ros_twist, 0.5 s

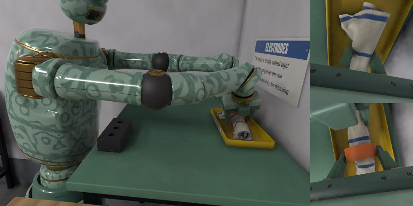R 713 -38 912, 19 52 -83, 98 -3 21, 67. L 720 43 898, 25 0 -97, 97 -5 25, 35. Base. Camera 446 -752 1184, -5 95 -30, 100 6 3

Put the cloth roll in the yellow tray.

right_twist: {linear: {x: -0.002, y: 0.001, z: -0.018}, angular: {x: 0.00, y: 0.00, z: 0.00}}
right_gripper: {position: 0.052}
left_twist: {linear: {x: -0.001, y: 0.001, z: -0.020}, angular: {x: -0.04, y: -0.01, z: -0.01}}
left_gripper: {position: 0.027}
cmd_vel: {linear: {x: 0.000, y: 0.000}, angular: {z: 0.000}}
